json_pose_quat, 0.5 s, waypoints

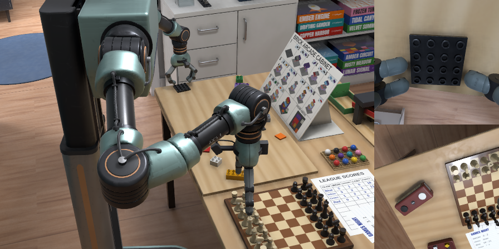R 349 -359 326, 0 0 -100, 0 100 0, 126, tips 0 -75 146, 12 74 147, -12 74 147. L 176 727 45, 0 0 -100, -93 -36 0, 53, tips 0 36 134, 12 -35 134, -12 -35 135. Base. Camera 232 -1289 1107, -2 84 -54, 100 0 -3
{"right": {"position": [0.349, -0.359, 0.326], "rotation": [0.001, 0.000, -1.000, 0.000], "gripper": 0.126, "thumb": [0.000, -0.075, 0.146], "index": [0.012, 0.074, 0.147], "middle": [-0.012, 0.074, 0.147]}, "left": {"position": [0.176, 0.727, 0.045], "rotation": [0.001, 0.824, -0.566, 0.001], "gripper": 0.053, "thumb": [0.000, 0.036, 0.134], "index": [0.012, -0.035, 0.134], "middle": [-0.012, -0.035, 0.135]}, "base": [0.000, 0.000, 0.000]}

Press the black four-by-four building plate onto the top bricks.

{"right": {"position": [0.349, -0.358, 0.326], "rotation": [0.001, 0.000, -1.000, -0.001]}, "left": {"position": [0.177, 0.726, 0.025], "rotation": [0.000, 0.825, -0.566, 0.001], "gripper": 0.054, "thumb": [0.000, 0.036, 0.133], "middle": [-0.012, -0.035, 0.134]}}
